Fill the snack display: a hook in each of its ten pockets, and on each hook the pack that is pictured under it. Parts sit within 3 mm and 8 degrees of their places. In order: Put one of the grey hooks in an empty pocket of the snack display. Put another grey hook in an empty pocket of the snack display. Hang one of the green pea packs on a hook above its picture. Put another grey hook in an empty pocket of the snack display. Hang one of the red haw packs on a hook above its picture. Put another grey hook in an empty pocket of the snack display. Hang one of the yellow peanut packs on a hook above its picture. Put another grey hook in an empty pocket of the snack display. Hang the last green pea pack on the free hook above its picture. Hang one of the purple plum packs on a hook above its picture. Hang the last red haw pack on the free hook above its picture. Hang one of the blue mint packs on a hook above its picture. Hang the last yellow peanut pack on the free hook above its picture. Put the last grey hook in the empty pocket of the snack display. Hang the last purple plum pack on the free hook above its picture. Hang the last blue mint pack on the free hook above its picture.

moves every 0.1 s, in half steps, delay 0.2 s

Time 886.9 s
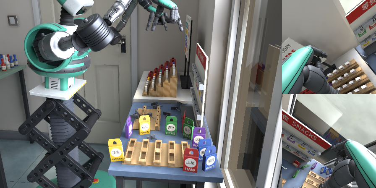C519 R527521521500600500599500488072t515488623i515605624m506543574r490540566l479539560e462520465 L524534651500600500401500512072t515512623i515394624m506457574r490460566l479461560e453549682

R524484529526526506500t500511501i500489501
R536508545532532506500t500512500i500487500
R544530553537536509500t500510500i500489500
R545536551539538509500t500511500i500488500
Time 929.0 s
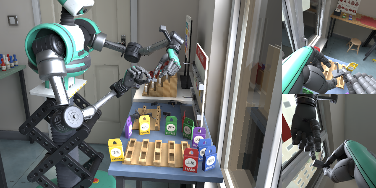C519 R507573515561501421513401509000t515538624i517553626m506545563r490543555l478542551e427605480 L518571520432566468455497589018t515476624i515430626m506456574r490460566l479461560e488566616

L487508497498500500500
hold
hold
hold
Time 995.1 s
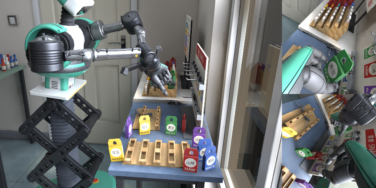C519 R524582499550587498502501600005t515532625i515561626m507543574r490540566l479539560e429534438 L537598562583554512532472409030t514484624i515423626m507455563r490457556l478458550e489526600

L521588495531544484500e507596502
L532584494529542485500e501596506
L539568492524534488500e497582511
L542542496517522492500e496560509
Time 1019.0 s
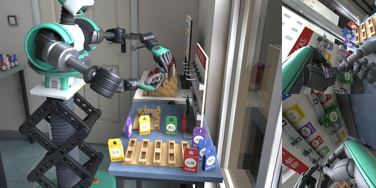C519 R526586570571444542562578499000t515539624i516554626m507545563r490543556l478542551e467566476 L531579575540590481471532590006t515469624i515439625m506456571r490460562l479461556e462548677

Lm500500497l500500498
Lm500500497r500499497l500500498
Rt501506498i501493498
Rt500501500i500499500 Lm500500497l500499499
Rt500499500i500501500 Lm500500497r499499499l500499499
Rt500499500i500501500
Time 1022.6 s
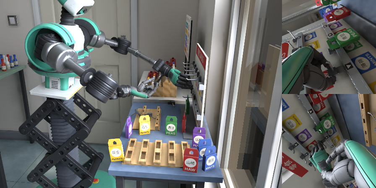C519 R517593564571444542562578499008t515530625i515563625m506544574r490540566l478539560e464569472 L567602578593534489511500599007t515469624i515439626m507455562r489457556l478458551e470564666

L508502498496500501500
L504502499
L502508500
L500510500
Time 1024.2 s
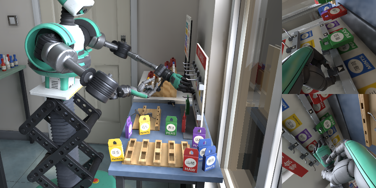C519 R517593565571444542562578499008t515530625i515563625m506544574r490540566l478539560e464569472 L569608578593534489511503599007t515469624i515439625m507455562r489457556l478458551e470569663

Re484522492
Re463548484 Lt503485495
R500500500e448562482
Re443562485
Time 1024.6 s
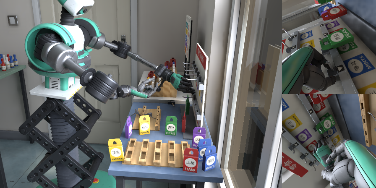C519 R517593565571444542562578499008t515530625i515563625m506544574r490540566l478539560e460573471 L569608578593534489511503599007t515469624i515439625m507455562r489457556l478458551e470569663

Re440560492
R500500498e439560496
Re438558501
Re437556505
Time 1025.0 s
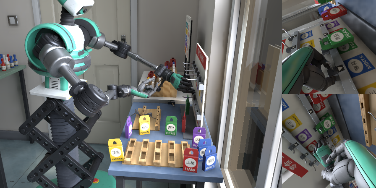C519 R517593565571444542562578499008t515530625i515563625m506544574r490540566l478539560e449586469 L569608578593534489511503599007t515469624i515439625m507455562r489457556l478458551e470569663

Re437552511
R500498500e434550518
Re433548523
Re433546529
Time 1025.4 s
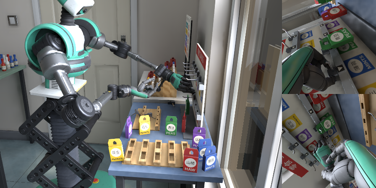C519 R517593565571444543562578499008t515530625i515563625m506544574r490540566l478539560e436596471 L569608578593534489511503599007t515469624i515439625m507455562r489457556l478458551e470569663

R500500498e432544533
Re431540540
Re430536544 Lt502485496i502514495
R501492498496496493500e452520524 Lt501493498i501507498
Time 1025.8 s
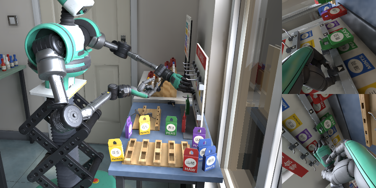C519 R517593565571444543562578499008t515530625i515563625m506544574r490540566l478539560e422605477 L569608578593534489511503599007t515469624i515439625m507455562r489457556l478458551e470569663

R501480496490486484500e487496489 Lt500501500i500499500
R503466495481474474500e514478455
R503456495475468467500e523468445 Lt500501500i500499500
R499454496474464463500 L486494501t500502500i499498500
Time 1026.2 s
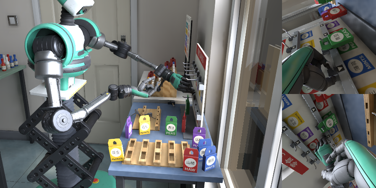C519 R517590565564442550568574500008t515530625i515563625m506544574r490540566l478539560e418606477 L569608578593534489511503599009t515470624i515438626m507455562r489457556l478458551e470569663

R494454499472462462500 L464484505t501503500i500497500
R488458501470462462500 L446480507498500500500t501506500i500493500m500500502r500502503l501502502
R486460501469464464500 L442476506t500504500m500501507r500502506l501502505
R492476492461472468500 L456482505m500501506r501502506l501502505
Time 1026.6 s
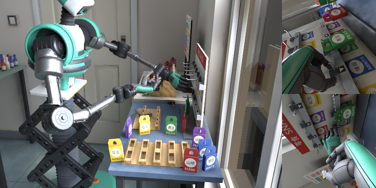C519 R515581565533441574583555507008t515530625i515563625m506544574r490540566l478539560e421601469 L564606578593534489511503599013t515473624i515435626m507455562r489457556l478459551e466569667

R506494476454480470500 L478490503m500500506r500500503
R520506464448486472500 Lm500500502r500500502l500500502
R526512463448488474500 Lm500500502r500500502l500500502
R525512467446488474500 Lm500500502r500500502
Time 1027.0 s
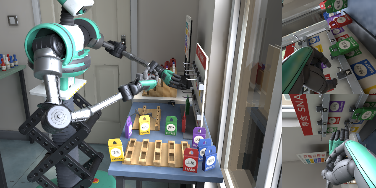C519 R514578563507461592592538509008t515530625i515563625m506544574r490540566l478539560e423596464 L557603579593534489511503599019t515476624i515430626m507456570r490460562l479461556e462570670

R525516469446488474500 Lr500500502l500500502
R527516469446490474500 Lm500500502r500500502
R527518467447492478500 Lm500500502
R527520467445498485500
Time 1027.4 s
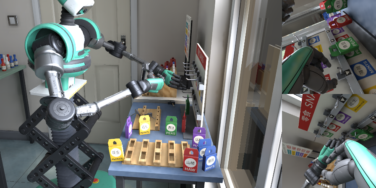C519 R519583556495497600597524505008t515530625i515563625m506544574r490540566l478539560e430587457 L557603579593534489511503599019t515477624i515430626m507456572r490460565l478461559e462570670

R529522466442504492500 Lm500500502
R530524464441510494500
R534528461441512494500 L500500500
R537534458441514494500
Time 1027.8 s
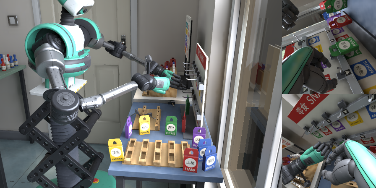C519 R525589548497540591599515496008t515530625i515563625m506544574r490540566l478539560e436578452 L557603579593534489511503599019t515477624i515430626m507456574r490460566l478461559e462570670

R542538455443512495500
R550544444445512495500
R556554437450510496500
R561558431458510496500
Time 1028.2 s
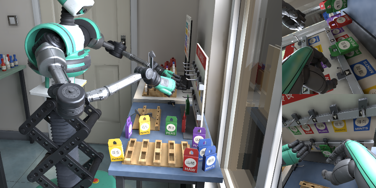C519 R533597539506569572598508484008t515530625i515563625m506544574r490540566l478539560e442574454 L557603579593534489511503599019t515477624i515430626m507456574r490460566l478461559e462570670

R561560431468508497500
R551554440481504498500
R538540454491502498500
R522524472
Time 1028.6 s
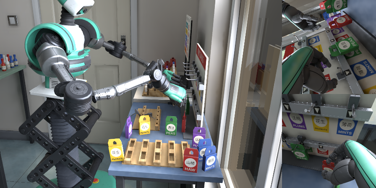C519 R545609524511586551597501477008t515530625i515563625m506544574r490540566l478539560e446574456 L557603579593534489511503599019t515477624i515430626m507456574r490460566l478461559e462570670

hold
hold
hold
R500500500
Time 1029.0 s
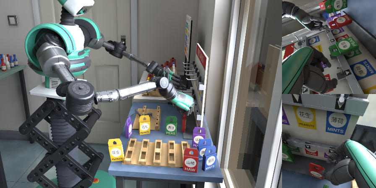C519 R549613519511587549597500477008t515530625i515563625m506544574r490540566l478539560e447574457 L557603579593534489511503599019t515477624i515430626m507456574r490460566l478461559e462570670

R500502500
R500506502
R501512504498500500500
R501516504
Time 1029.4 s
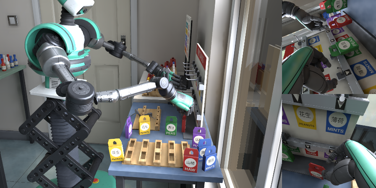C519 R549614519512587549597500477008t515530625i515563625m506544574r490540566l478539560e447574457 L557603579593534489511503599019t515477624i515430626m507456574r490460566l478461559e462570670

R501516506498498500500
R502518508
R503518512
R503522512
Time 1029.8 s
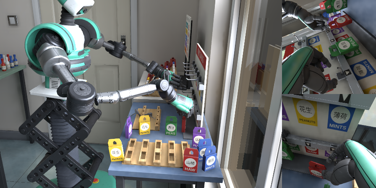C519 R550618521511587548597500478008t515530625i515563625m506544574r490540566l478539560e447575458 L557603579593534489511503599019t515477624i515430626m507456574r490460566l478461559e462570670

R502518510
R499512506
hold
hold
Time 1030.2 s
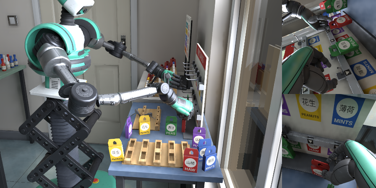C519 R550621522511587548597500478008t515530625i515563625m506544574r490540566l478539560e448577460 L557603579593534489511503599019t515477624i515430626m507456574r490460566l478461559e462570670

R500498500
hold
Rt500505500i500497500 L498494500t500503500i500497500
Rt500506500i500495500 L492478500t500508500i500492500
Rt500506500 L480460501496500501500t500514500i500487500
Rt500506500i501495500 L455442503487504505500t500513500i500487500
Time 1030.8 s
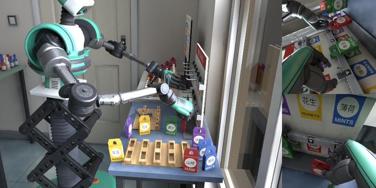C519 R550621522511587548597500478005t515532625i515562625m506544574r490540566l478539560e448577460 L557603579593534489511503599021t515478624i515428626m507456575r490460566l478461559e462569671

Rt500505500i501495500 L429434505476508510500
Rt500506500i501495500 L413438507465510515500
Ri500495500 L409452508457512519500
Rt500504499i500497499 L416462508451516520500
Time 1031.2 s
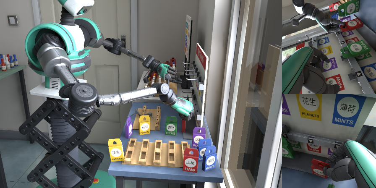C519 R550621522511587548597500478000t515540625i516555626m506544574r490540566l478539560e448577460 L544590579590537479514519597042t515492624i515414626m507456575r490460566l478461559e454564678

Rt501508497i501493497m500500498r500501498l501501498 L426470508449516521500
Ri502492496m500500497r500500497 L434476506448516521500
R500496500t501509496i501495497m500500497r500500497l501501497 L440480507446516522500
R500478500m500500497r500500497 L446484507445518520500
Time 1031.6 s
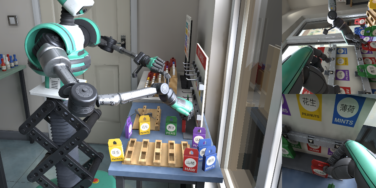C519 R550621522511587548597500478000t515540625i516552626m506544573r490540565l479539559e448577460 L530584580583539460519548586043t515493624i515414626m507456575r490460566l478461559e441563684

R499454502t501507497m500500497r500500497l500500498 L450486508445518520500
R487430515500500502500t501506498m500500497r500500497l500500498 L454488507446516522500
R471416534502500501500 L456490507446514522500
R448418558503498503500m500500497r500501498l500501498 L458494504446508522500
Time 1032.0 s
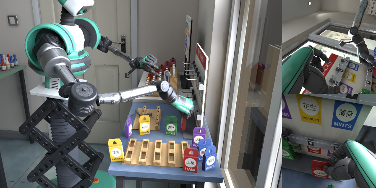C519 R550615523511587548597500477000t515542624i516555625m506544569r490540561l479540556e449575459 L518580580571531437519578559043t515493624i515414626m507456575r490460566l478461559e436564685

R433432578503498503500 L458498504446502524500
R429446596505498505500e515510519 L458500504447496526500e475536490
R436458606505498505500m500500498r500501498l500501498 L460506506447494526500
R451468617505498505500 L468514506447492527500
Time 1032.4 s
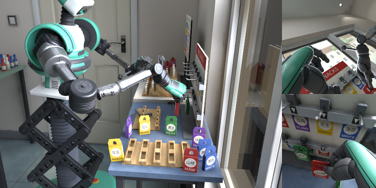C519 R539600535509586550597502478000t515541624i516554625m506544566r490541559l478541554e450573459 L510579581565515425506596525043t515493624i515414626m507456575r490460566l478461559e431569684

R466474622503498505500 L475524506447492527500
R480480618503498505500 L487530505449492527500
R487486606503498503500 L499534504448492525500
R493490582 L507534502447492526500
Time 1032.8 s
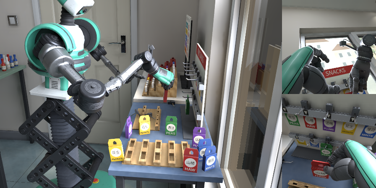C519 R530594559506585553598506479000t515541624i516554625m506544565r490542557l478542552e459576471 L504582582567500426487599488043t515493624i515414626m507456575r490460566l478461559e425581679

R497494554 L511534501447492527500
R498496525502500501500 L513530501451488528500
L515528501456484531500e474548447
R500498500 L515526501459478535500e468544446
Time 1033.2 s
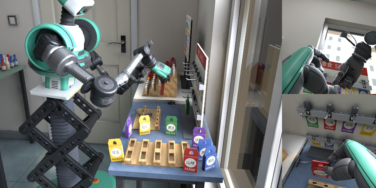C519 R529592574504584554598508480000t515541624i516554625m506544565r490542557l478542552e465576481 L506589584574486434470581449043t515493624i515414626m507456575r490460566l478461559e419594668

L515526501464474538500
L515524501466472539500
L516522500466472539500
L520522499464472540500
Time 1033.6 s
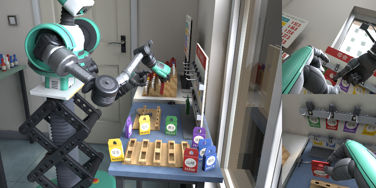C519 R529592574504584554598508480000t515541624i516554625m506544565r490542557l478542552e465576481 L509595585585489449464559428043t515493624i515414626m507456575r490460566l478461559e412603656

L522522497464472540500
L526518498466472539500
L526516498468472539500e496524410
R500500500 L528512497471476534500e523520433
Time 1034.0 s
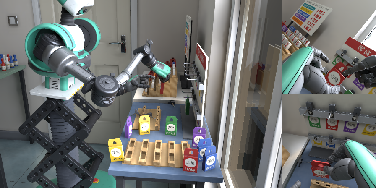C519 R529592574504584554598508480000t515541624i516554625m506544565r490542557l478542552e465576481 L513600585594504467468529410043t515493624i515414626m507456575r490460566l478461559e406610638

L523510494476482529500e539514459
L516504496488490517500e532508480
L506500499496496507500
hold
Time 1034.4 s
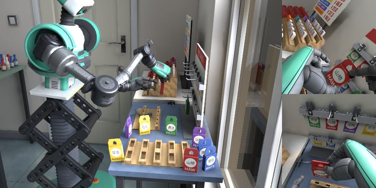C519 R529592574504584554598508480000t515541624i516554625m506544565r490542557l478542552e465576481 L518603585596520480479505402043t515493624i515414626m507456575r490460566l478461559e411613628

hold
L500500500500498500500
L505504495500490502500e521504486
L512508489499482504500e543506473
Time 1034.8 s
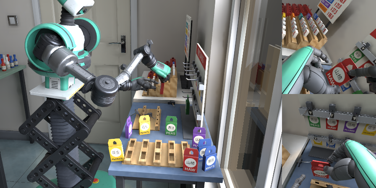C519 R529592574504584554598508480000t515541624i516554625m506544565r490542557l478542552e465576481 L518603585596521481479504402043t515493624i515414626m507456575r490460566l478461559e411613628

L515510484499478504500e553506466
L519510485499478504500e553504464
L528510489500484502500e549500472
L536510495500494502500e545498489
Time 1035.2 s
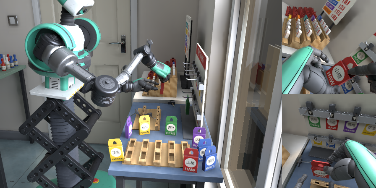C519 R529592574504584554598508480000t515541624i516554625m506544565r490542557l478542552e465576481 L521606583597524494493503400043t515493624i515414626m507456575r490460566l478461559e421614622

L527506500e529498501
Le513498503
hold
hold
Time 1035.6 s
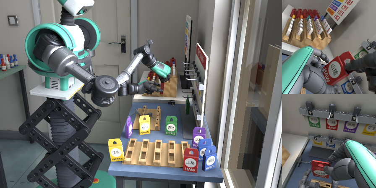C519 R529592574504584554598508480000t515541624i516554625m506544565r490542557l478542552e465576481 L526607582597524497496503400043t515493624i515414626m507456575r490460566l478461559e427613621

L500500500
Lt500494500i500504500
Lt500488500i500509500
Lt500488500i500510500
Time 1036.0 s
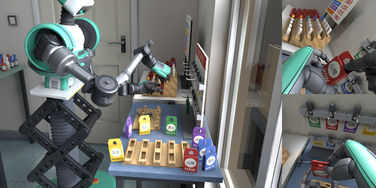C519 R529592574504584554598508480000t515541624i516554625m506544565r490542557l478542552e465576481 L526607582597524497496503400041t515491624i515414626m507456575r490460566l478461559e427613621

Lt500501500i500500499
Lt500497499i500504499m500500499r500500499
Lt501491499i501510499m500500497r500500497l501499498
Lt501485498i501514499
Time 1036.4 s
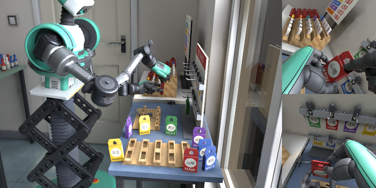C519 R529592574504584554598508480000t515541624i516554625m506544565r490542557l478542552e465576481 L526607582597524497496503400033t515485625i515419625m507456575r490460566l478461559e427613621

Lm500500497r500500497l501499497
Lt501485498i501515498m500500497r500500497
Rt502506499i501493498r500501500 Lm500500497l500500498
Lm500500497r500500497l500500498
Lm500500497l500500498
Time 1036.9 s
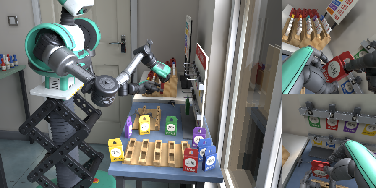C519 R529592574504584554598508480000t515541624i516554625m506544565r490542557l478542552e465576481 L526607582597524497496503400030t515483624i515422625m507456569r490460561l479460555e427613621

hold
Rt501505499i501494498 Lm500500497r500499498l500499498
Rt500501499i500498499
Rt500499500i500501500 Lm500500497r500499498l500499498
Rt500499500i500501500
Rt500498500i500502500
Rt500497500i499502500 Lm500499499r499499499
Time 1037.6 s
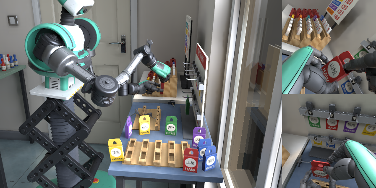C519 R529592574504584554598508480000t515540625i516556626m506544565r490543557l478542552e465576481 L526607582597524497496503400030t515483624i515422625m507456563r490459557l478459551e427613621

Rt500493500i499506500m500500502r500499501l500499501
Rm500501504r500498503l501498503
Ri500503500m500500504r500497504l500499502
Ri500501500m500501504r500499506l501498503
R500496498m500500502l501498503
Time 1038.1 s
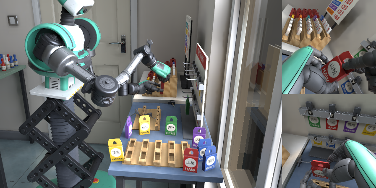C519 R529592574504584554598508480004t514534625i515561626m506545567r490541559l478540554e465576481 L526607582597524497496503400030t515483624i515422625m507455562r490458556l478458551e427613621

R499482488m500500502r500501503
R497466472m500500502r500500502l500500502 L502496500
R493458438e483488457 L510482500500500498500
R491460405m500500502r500500501l500500501e467488432 L522464499499502496500
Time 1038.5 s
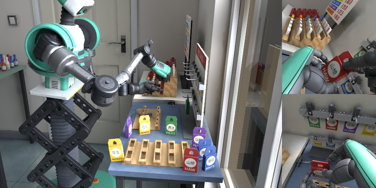C519 R529590573504584554598508480005t515533625i516561626m506545571r490540564l479538557e464575479 L527607582597524497496503400030t515483624i515422625m507455562r490458556l478458551e427613621

R488470385l500500501e453488417 L540438496498506490500e556492509
R488480385 L558420494497508488500e578486514
R492490407m500499501l500501501 L575416494497508486500e595474516
R494492435 L581428494497508488500e584470506
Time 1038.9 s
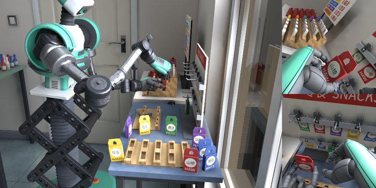C519 R527583554505584554598508479005t515533625i516561626m506545573r490540566l479538558e456572464 L532598582598520494494502400030t515483624i515422625m507455562r490458556l478458551e437612622

R496498468m500499501 L571458495498506490500e569472506
R499498488 L554486495e551478508
L531502499e531486507
hold
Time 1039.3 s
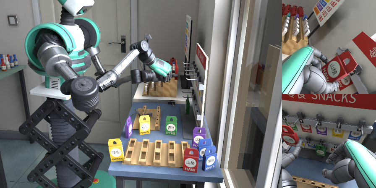C519 R525582543504584554598508480005t515533625i516561626m507544574r490540566l478539559e451571458 L549586580599512490490501401030t515483624i515422625m507455562r490458556l478458551e451606623

hold
hold
hold
L504508499500498502500
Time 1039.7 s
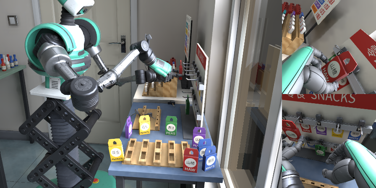C519 R526582543504584554598508480005t515533625i516561626m507544574r490540566l478539559e451571458 L550586580599512490490501401030t515483624i515422625m507455562r490458556l478458551e453606623

L510516500499496504500t500485498r500499500
L516514498
L520506497
L522504499
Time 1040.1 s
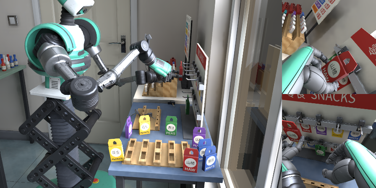C519 R526582543504584554598508480005t515533625i516561626m507544574r490540566l478539559e451571458 L552589580599514491491500400030t514483624i515422625m507455562r490457556l478458551e453605621

L522506499
L520508499
L518504498
L518502498
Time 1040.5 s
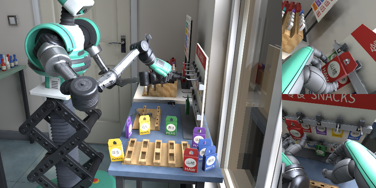C519 R526582543504584554598508480005t515533625i516561626m507544574r490540566l478539559e451571458 L556590580599514492491500400030t514483624i515422625m507455562r490457556l478458551e455604620

L516500498
L514502499
L510504500
L506506499
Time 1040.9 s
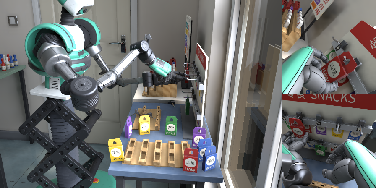C519 R526582543504584554598508480005t515533625i516561626m507544574r490540566l478539559e451571458 L560590580599514492491500400030t514483624i515422625m507455562r490457556l478458551e457603618

L502506500
hold
L498502500
hold
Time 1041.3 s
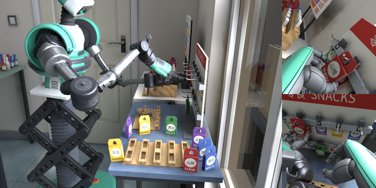C519 R526582543504584554598508480005t515533625i516561626m507544574r490540566l478539559e451571458 L561592580599514492492500400030t514483625i515422625m507455562r490457556l478458551e457603618

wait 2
Lt500493499i501508499
Lt499500500i500501500
Lt500501500i500499500
Lt500501500i500498500
Lt500502500i500498500
